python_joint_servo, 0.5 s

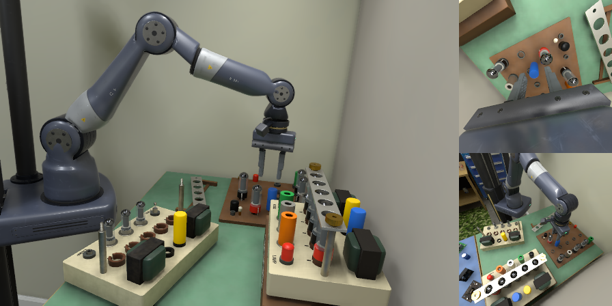R joints 27 45 60 0 74 104, 554 -251 937, 0 0 -100, -76 65 0, 39. Torso joints 449. Base. Camera 33 -991 1255, 44 85 -29, 89 -44 7
arm.servo_j([0.470, 0.793, 1.054, -0.001, 1.298, 1.809])
arm.gripper.move(0.039)
torso.move(0.449)
base.move(0.000, 0.000, 0.000)

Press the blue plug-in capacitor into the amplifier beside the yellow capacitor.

arm.servo_j([0.436, 0.853, 1.011, 0.000, 1.273, 1.860])
